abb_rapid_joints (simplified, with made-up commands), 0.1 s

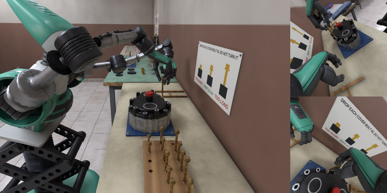R joints 146 17 -103 87 88 -76 71, 597 28 197, 5 0 -100, 100 -1 5, 7, tips 15 36 125, 24 57 126, 6 58 125, -10 40 66, -21 39 60. L joints 105 32 -54 49 100 -103 -67, 647 226 119, -1 2 -100, 0 100 2, 30, tips 15 -24 124, 24 -69 125, 6 -69 125, -10 -40 66, -21 -39 60. Torso joints 115. Base. Camera 485 -762 429, 4 92 -38, 100 -4 1
T_ROB_R: MoveAbsJ [145.5,16.6,-103.3,87.2,88.1,-76.3,71.3], v10, fine, tool0;
T_ROB_R: g_MoveTo 6.9;
T_ROB_R: Set_thumb [14.8,35.7,124.6];
T_ROB_R: Set_index [23.9,57.4,125.5];
T_ROB_R: Set_middle [6.2,57.9,125.3];
T_ROB_R: Set_ring [-9.9,40.1,66.2];
T_ROB_R: Set_little [-21.0,38.8,59.6];
T_ROB_L: MoveAbsJ [104.6,32.2,-53.5,49.4,100.1,-103.4,-67.4], v10, fine, tool0;
T_ROB_L: g_MoveTo 29.8;
T_ROB_L: Set_thumb [14.5,-24.4,124.0];
T_ROB_L: Set_index [23.8,-69.3,125.4];
T_ROB_L: Set_middle [5.9,-69.0,125.5];
T_ROB_L: Set_ring [-10.0,-40.3,65.9];
T_ROB_L: Set_little [-21.2,-39.1,59.6];
Set_torso [114.7];
Set_base [0.0,0.0,0.0];

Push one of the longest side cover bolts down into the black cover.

T_ROB_R: MoveAbsJ [145.3,16.7,-103.5,87.5,87.7,-76.0,71.7], v30, fine, tool0;
T_ROB_R: g_MoveTo 6.5;
T_ROB_R: Set_thumb [14.7,36.0,124.6];
T_ROB_R: Set_index [23.9,57.2,125.5];
T_ROB_R: Set_middle [6.1,57.8,125.2];
T_ROB_R: Set_ring [-10.7,40.1,66.3];
T_ROB_R: Set_little [-20.6,38.8,59.6];
T_ROB_L: MoveAbsJ [104.6,32.3,-53.5,49.4,100.2,-103.4,-67.4], v10, fine, tool0;
T_ROB_L: g_MoveTo 29.9;
T_ROB_L: Set_thumb [14.7,-24.6,124.0];
T_ROB_L: Set_index [23.8,-69.1,125.4];
T_ROB_L: Set_middle [5.8,-68.8,125.5];
T_ROB_L: Set_ring [-10.1,-40.7,65.6];
T_ROB_L: Set_little [-20.6,-38.9,59.5];
Set_base [-0.2,-0.1,0.0];
